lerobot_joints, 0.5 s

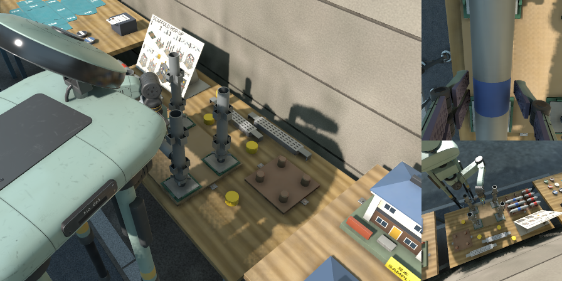R joints -97 101 83 138 78 87 67, 511 146 834, 0 1 -100, 95 -31 -1, 56. Torso joints 602. Base. Camera -206 -552 1770, 61 39 -69, 54 -84 0
{"j1.pos": -97.0, "j2.pos": 100.8, "j3.pos": 82.6, "j4.pos": 137.9, "j5.pos": 77.8, "j6.pos": 87.4, "j7.pos": 66.8, "grip.pos": 47, "t1.pos": 601.8, "forward.pos": 0.0, "left.pos": 0.0, "turn_left.pos": 0.0}

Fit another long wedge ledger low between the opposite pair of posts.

{"j1.pos": -96.7, "j2.pos": 104.2, "j3.pos": 72.9, "j4.pos": 132.4, "j5.pos": 68.9, "j6.pos": 91.9, "j7.pos": 69.8, "grip.pos": 47, "t1.pos": 601.8, "forward.pos": 0.0, "left.pos": 0.0, "turn_left.pos": 0.0}
